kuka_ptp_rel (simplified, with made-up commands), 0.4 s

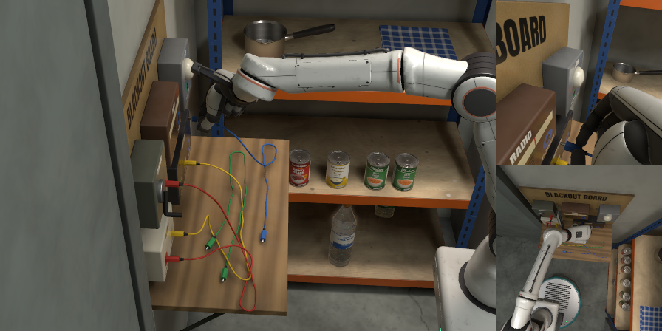R joints 8 19 84 -58 60 92, 762 -199 241, 47 3 -88, 6 -100 0, 0, tips 24 51 154, 26 79 157, 9 64 89, -14 62 80, -31 59 73. Torso joints 481. Base. Camera 492 1005 1160, 10 -75 -65, -99 -14 1

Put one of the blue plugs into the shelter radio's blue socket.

PTP_REL {A1 -0.04, A2 0.37, A3 -0.53, A4 0.02, A5 0.17, A6 -0.16}
SET_thumb({thumb_x 0.0, thumb_y -2.0, thumb_z 1.0})
SET_index({index_x -1.1, index_y 3.0, index_z 1.0})
SET_middle({middle_x 0.0, middle_y -0.7, middle_z 4.4})
SET_ring({ring_x 0.3, ring_y -1.6, ring_z 2.8})
SET_little({little_x 0.5, little_y -1.2, little_z 3.0})
